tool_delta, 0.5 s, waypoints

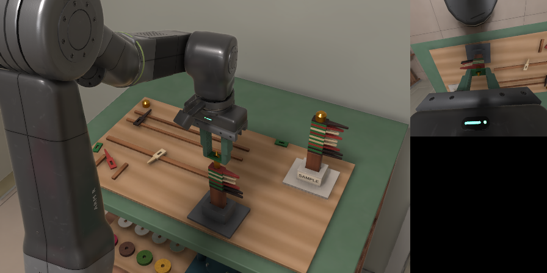R -5 637 671, 0 100 0, -84 0 55, 32. Base. Camera 1655, -3 66 75, 100 4 0

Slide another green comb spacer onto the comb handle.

R500500520500500500468
